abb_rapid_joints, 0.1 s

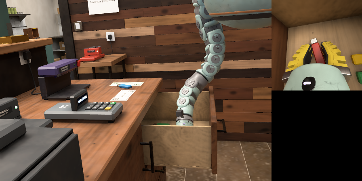R joints -62 -4 -11 15 38 -15 72, 86 268 20, -52 53 -67, 71 70 0, 24. Torso joints 702. Camera -639 874 513, 84 -48 -26, -51 -86 -8
MoveAbsJ [-62.0,-4.5,-11.2,15.3,38.4,-14.7,72.3], vmax, fine, tool0;
g_MoveTo 24.4;
Set_torso [701.5];

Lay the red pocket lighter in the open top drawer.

MoveAbsJ [-62.0,-4.4,-11.2,15.2,38.6,-14.5,72.0], vmax, fine, tool0;
g_MoveTo 44.9;
